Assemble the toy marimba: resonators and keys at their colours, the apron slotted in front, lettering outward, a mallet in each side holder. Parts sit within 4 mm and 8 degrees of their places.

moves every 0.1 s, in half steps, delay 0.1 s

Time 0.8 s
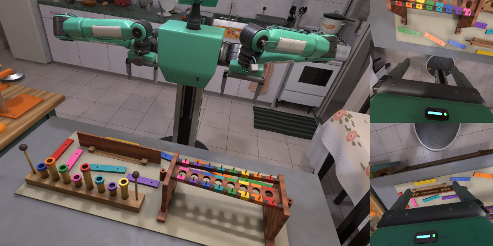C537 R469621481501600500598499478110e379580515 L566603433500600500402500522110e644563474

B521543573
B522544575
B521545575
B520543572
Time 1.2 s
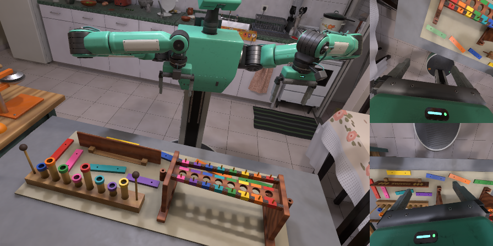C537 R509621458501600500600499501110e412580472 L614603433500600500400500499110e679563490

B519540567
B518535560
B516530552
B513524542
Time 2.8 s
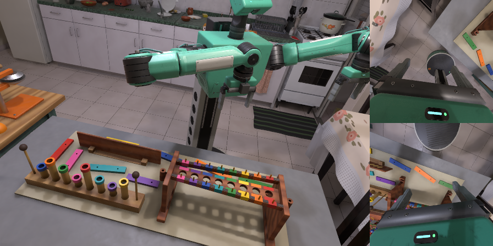C537 R563621443500600501596499528110e473580426 L670603448500600500404500472110e721563525

R481502494500508500460 L497500500496506499500
R458506487500516500460 L496502496493512499500
R432514477500524500460 L490504493489516498500
R415520469500532500462 L488504492487522496500
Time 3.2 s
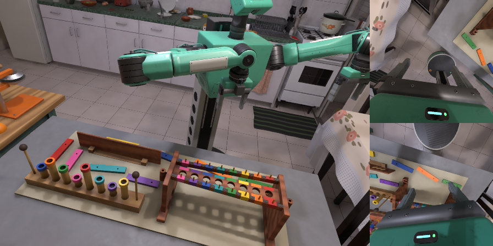C537 R557622441500600500598499520077e468581428 L670603447501600496403500478110e721564525

R409522467500536500500e410528556 L488504489484526497500
R412520467500538500500e414526560 L487506488483526498500
R415520469500538500500e424528561 L489508488482526500500
R416520468499536501500 L491508489483528501500
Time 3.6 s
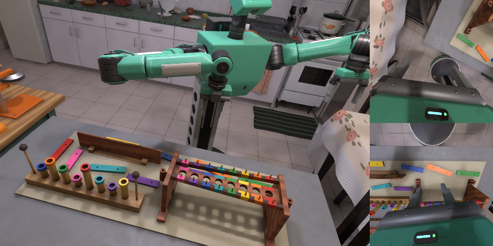C537 R537627433501600501600499492049e448588440 L667605444501599484400500497110e723566527

R418520469499536501500 L490506491483528501500
R420520469499538501500 L488506489483526501500
R422520470500536500500 L488506489483526504500
R422520470500536500500 L487506491483526504500
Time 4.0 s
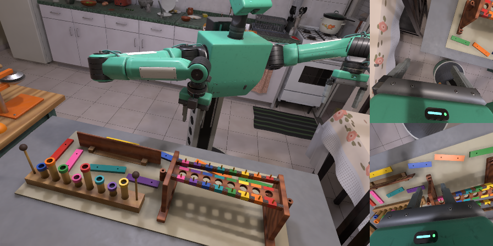C537 R519632426501600500593499464049e434594454 L665607442495596472402500518110e725570529

R422518470499538501500 L487506491483526504500
R423518472499536501500 L487506491483526507500
R423520472499536501500 L487506491483528507500e508518515
R423518472499536501500 L487506491483528507500
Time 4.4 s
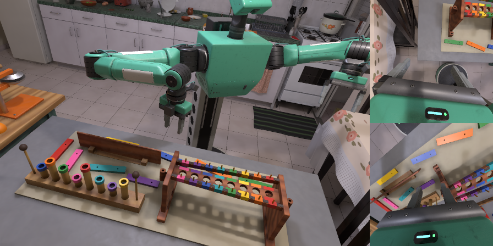C537 R501637419501600500580499440049e425599467 L662608439484591462407500538110e727575532

R423518472500536500500 L484504491485526508500
R423520472500538500500 L485504492486526509500
R422520470500538500500 L487506491485526511500
R423518469499536501500 L485506492485526511500
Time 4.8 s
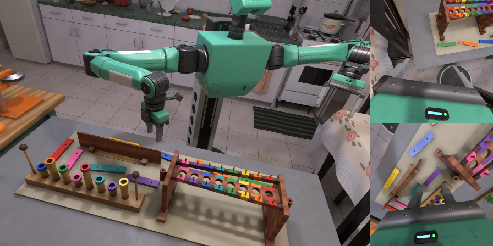C537 R484642412501600501559500419049e420601477 L659610436470585457417500556110e729579534

R425518470499536501500 L487506494485526511500
R422520470499538501500 L487506494487528512500
R422520470499536501500 L484504494488528513500
R419520471500536500500 L484504494489526512500
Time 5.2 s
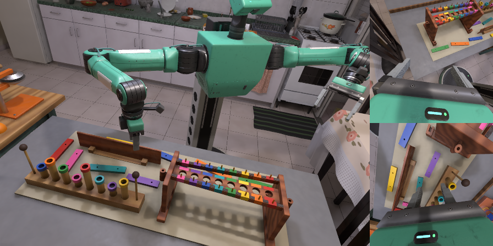C537 R466646405501600500534500406049e418602483 L655611434454577456431500572110e730585536

R418520469500536500500 L486504495489526512500
R419520468499536501500 L487504496490526515500e501516493
R418522469499536501500 L486504498491526516500
R415522469499538501500 L487504496492526515500
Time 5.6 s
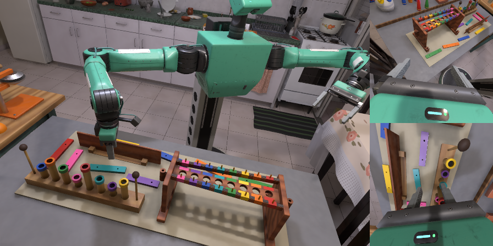C537 R448651398501600500507500400049e417603485 L652613433438568461447500585110e731589535

R418522469499536501500 L487504496492524512500
R425522470500530500500 L489504498492520512500
R445518478500522500500 L492502500496516510500
R468510488499514501500 L496502502497510506500
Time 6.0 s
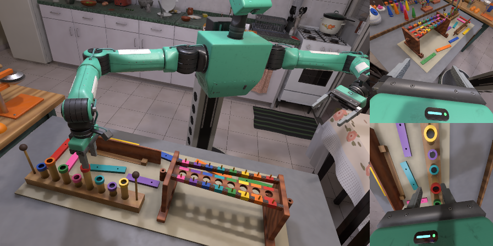C537 R430657391501600501481501402049e418603483 L649614432426560470462500593110e731594532

R487502496
L502498504
hold
hold
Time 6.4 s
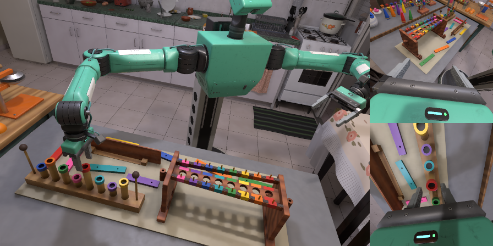C537 R427658390501600500477500403049e418603482 L649614432424559471465501594110e731595531

R501498501
hold
R503496503 L502498504
L503498505
R502496504
hold
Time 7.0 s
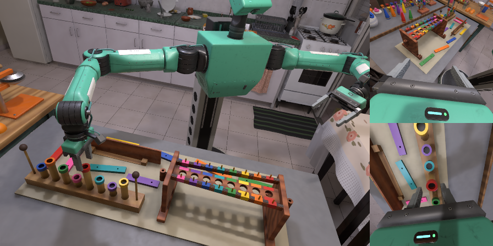C537 R427658390501600500478500403049e418603482 L649614432424559471465501594110e731595531

hold
hold
R500512500
R500524500
R500526500500502500500
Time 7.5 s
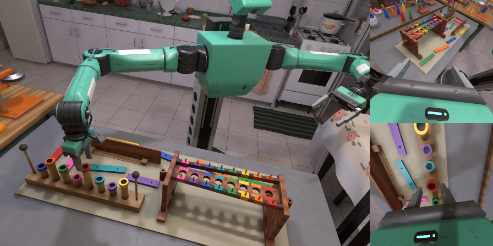C537 R427659390501600500478500403049e418603482 L649614432424559471465501594110e731595531

R501522501 L500498503
R500512503
hold
hold
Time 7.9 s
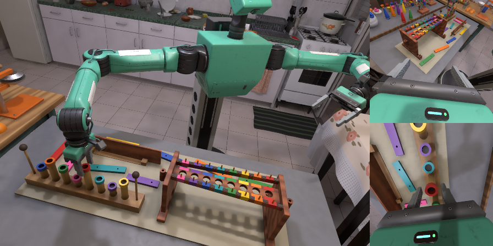C537 R427664389501600500477500403049e419603482 L649614432424559471465500594110e731595531

R500496503500500500476
hold
R501498501
hold
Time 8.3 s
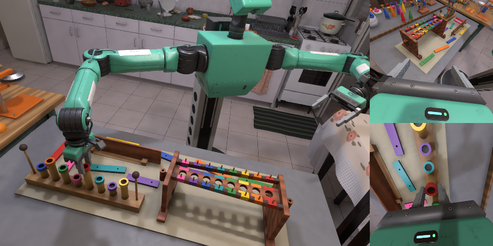C537 R427664390501600500477500403033e419603482 L649614432424559471465501594110e731595531

R503494503
R500476503
R500454503499500501504
R503424503
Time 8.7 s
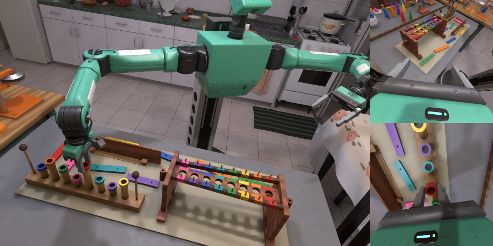C537 R427661389501600500477500403033e419603482 L649614432424559471465500594110e731595531

R509400502
R521392500
R534396498
R552404496
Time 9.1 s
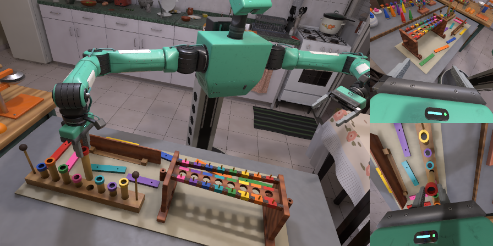C537 R430640389500600499477500403033e419602481 L649614432424559471465501594110e731595531

R566414495
R579426493
R589438494
R596450492e528484447
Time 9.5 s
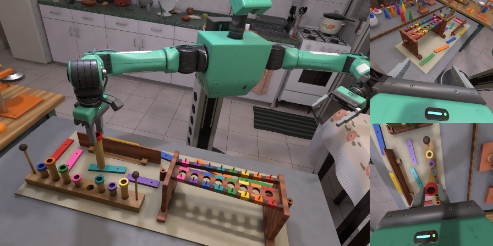C537 R445623387500600500477500403033e422600473 L649614432424559471465500594110e731595531

R600458490e528482450
R604466491
R606474493
R606480490
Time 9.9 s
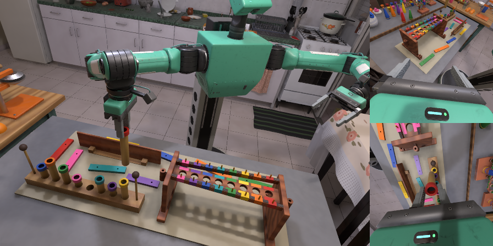C537 R468614385500600500477500403033e428597462 L649614432424559471465500594110e731595531

R606484490
R607488491e545478446
R608490490e547466451
R608490490e551460452
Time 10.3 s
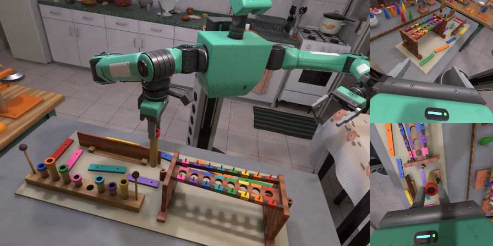C537 R491612382500600500477500403033e437594450 L649614432424559471465500594110e731595531

R607494491e557462451
R607496491e561460453
R607496491e564468452
R606496490e571476451
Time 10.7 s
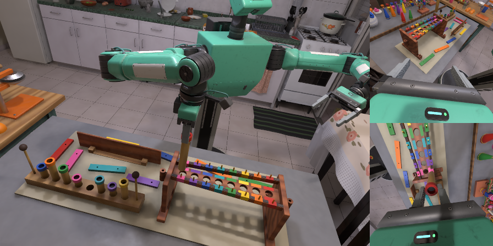C537 R516610379500600500477500403033e449585440 L649614432424559471465501594110e731595531

R606500490
R608500490
R607500491
R606502490
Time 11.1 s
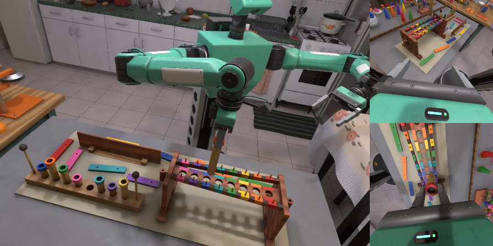C537 R540611376500600500477500403033e465581430 L649614432424559471465500594110e731595531

R606502490
R606504490
R606508490e596492473
R604514491e598494477
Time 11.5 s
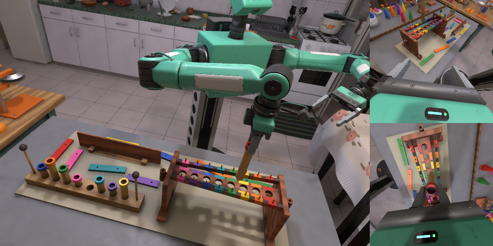C537 R564612373500600500477500403033e485579422 L649614432424559471465500594110e731595531

R602518491
R592528491
R576536493
R545536497
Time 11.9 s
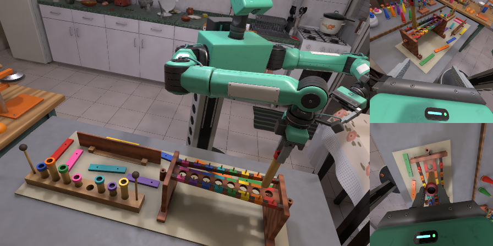C537 R586617371500600500477500403033e505579418 L649614432424559471465500594110e731595532

R516528501
R501514501
R496504502
hold
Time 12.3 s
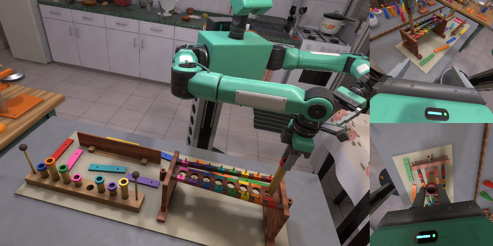C537 R590623370500600500477500403033e511582417 L649614432424559471465501594110e731595532

hold
hold
hold
R495498503
R492498503
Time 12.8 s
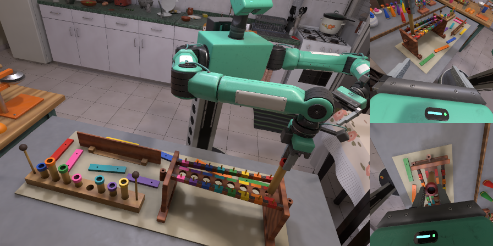C537 R590623370500600500477500403033e511582417 L649614432424558471465500594110e731595532

hold
hold
hold
R499504499501498499500
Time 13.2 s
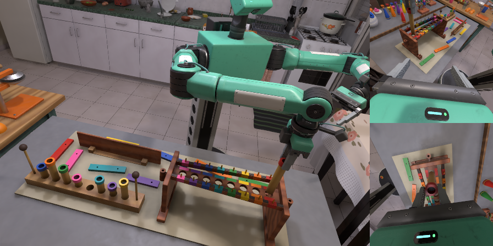C537 R589623370500600500477500403033e510582417 L649614432424558471465500594110e731595532

R499512499
R497522500501500499500
R497532500
R497554500
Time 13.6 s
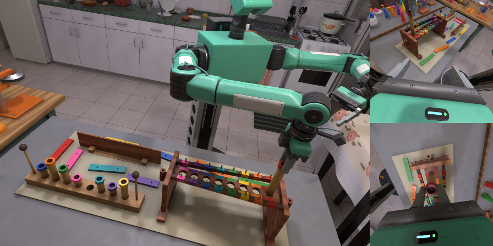C537 R590627370501600501477501403033e510584416 L649614432424558471465500594110e731595532

R497574503
R497584503
R497584503
R496580502
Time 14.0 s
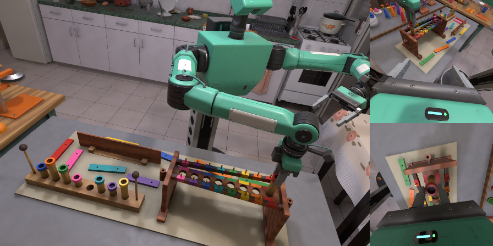C537 R590644370501600501477501403033e508591415 L649614432424559471465500594110e731595532

R497574503
R499554501
R499532501
R499512501
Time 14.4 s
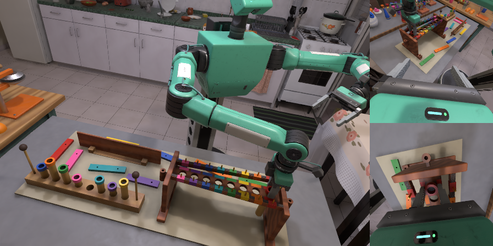C537 R590658370501600501477501403033e508599415 L649614432424559471465500594110e731595532

hold
R496498502
hold
R497498503499500499510
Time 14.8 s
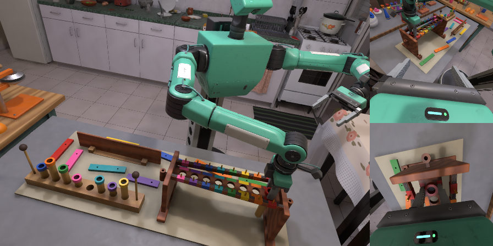C537 R589659370501600501477501403033e508600415 L649614432424558471465501594110e731595532

R499498501499500499505
R497494500
R499478501
R495458503
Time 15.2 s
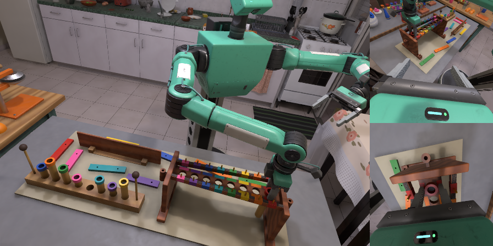C537 R589658370501600500477501403038e507600415 L649614432424558471465500594110e731595532

R475442504
R451436507500500500512
R423448511e434472511
R402464514
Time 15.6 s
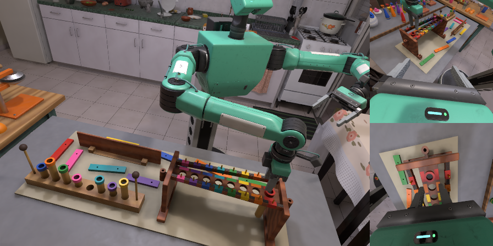C537 R583646371501600500477500403049e502595416 L649614432424558471465500594110e731595532

R392478516
R392486516
R390496515
R389500516
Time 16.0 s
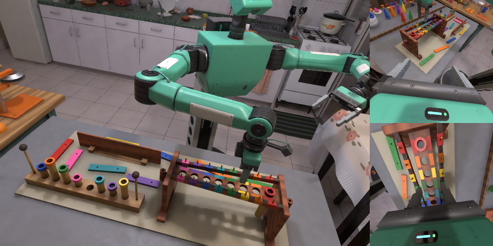C537 R559642374502600500477500403050e481592420 L649614432424558471465500594110e731595532

R391502518
R391504518
R392506516e423506547
R390508515e430504548
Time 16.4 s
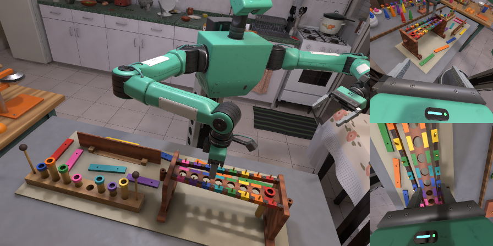C537 R535643377502600500477500403050e461594430 L649614432424559471465500594110e731595532

R392506516e432508552
R392506516e435512555
R392506516e442508556
R392508516 Le498500493
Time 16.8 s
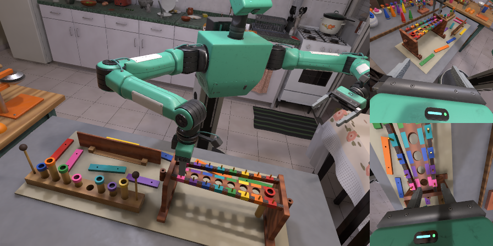C537 R511645381502600500477501403050e444596442 L649614432424559471465500594110e731595531

R392506516e449512557
R392506516
R392510516
R395506516
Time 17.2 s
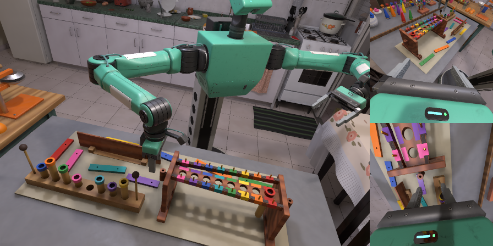C537 R487647384502600500477501403050e432598457 L649614432424559471465500594110e731595531

R393508517
R392508516500500503500
R393508515
R395508516
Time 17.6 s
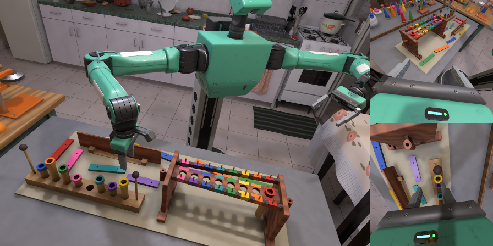C537 R462649387501600500477501403050e424601470 L649614432424559471465501594110e731595531

R395508516
R393508515
R392510516
R393512517
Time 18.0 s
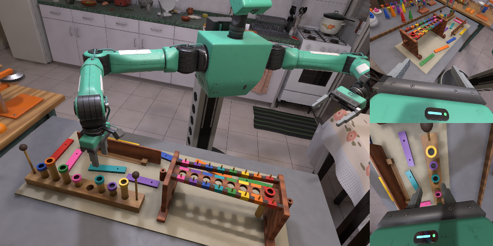C537 R439652390501600500477501403050e419602480 L649614432424559471465501594110e731595531

R395512516
R395512516
R395514516
R397516516
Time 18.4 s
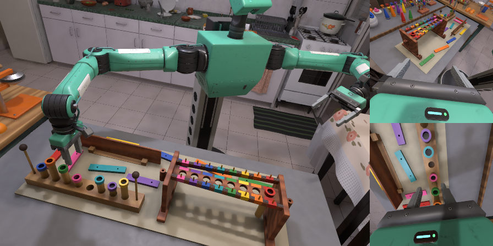C537 R415655394501600500477501403050e417602486 L649614432424559471465501594110e731595531

R403518515
R413520513
R441520509
R468518506
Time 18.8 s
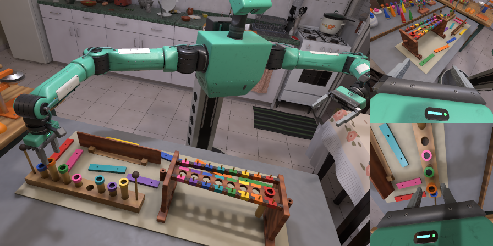C537 R394660397501600500477501403050e417602486 L649614432424559471465501594110e731595531

R489508503
R499500504
hold
hold
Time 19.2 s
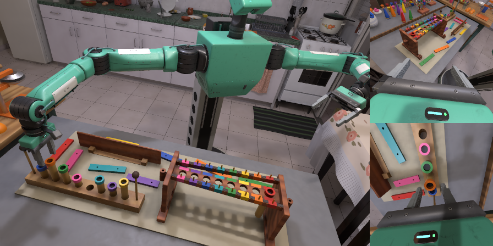C537 R391662397500600500477500403050e417603486 L649614432424559471465500594110e731595531

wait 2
R504498501
R507498501
R506496503
hold
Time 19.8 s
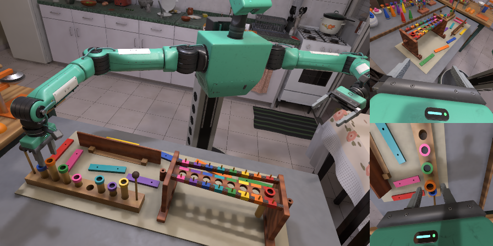C537 R392662397500600500477500403050e417603486 L649614432424559471465500594110e731595531

hold
hold
R500510506
R500522508499500499500
R502524507
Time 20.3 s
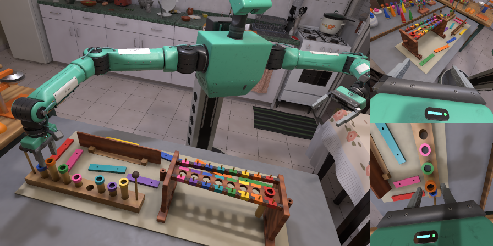C537 R392663397500600500477500403050e417603486 L649614432424559471465500594110e731595531

R502520504
R501510501
hold
hold
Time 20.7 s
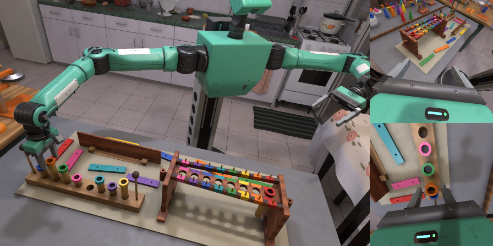C537 R392668398501600500477500403050e417603487 L649614432424559471465500594110e731595531

R502498504499500501476
hold
R501496501500500500500
R501496501
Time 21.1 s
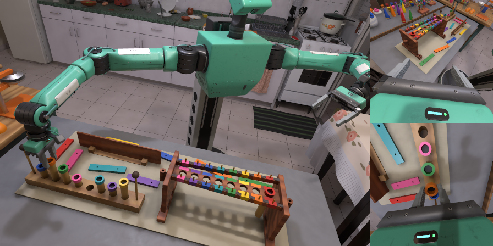C537 R392668398500600499477499403033e417603487 L649614432424559471465501594110e731595531

R501494501
R500476503
R501450501500500500504
R503420503
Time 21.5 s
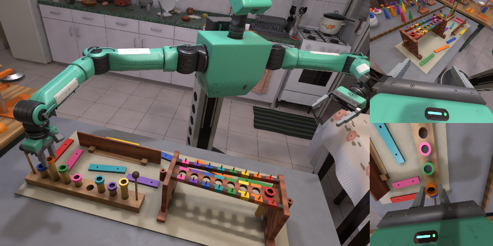C537 R392665398501600500477500403033e417603487 L649614432424559471465500594110e731595531

R506396503
R516388501
R528390498
R544396496
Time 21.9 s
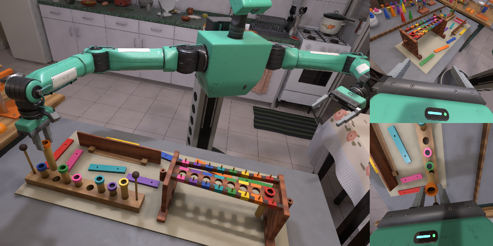C537 R394643397501600499477500403033e417602487 L649614432424559471465501594110e731595531

R558404495
R573416493
R583426491
R590438492500500500500
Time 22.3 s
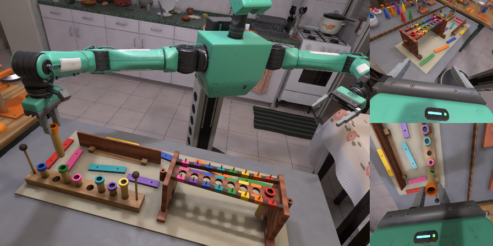C537 R408624396501600500477500403033e418601483 L649614432424559471465500594110e731595531

R593452492
R582466493500500500500
R565476494
R555482495
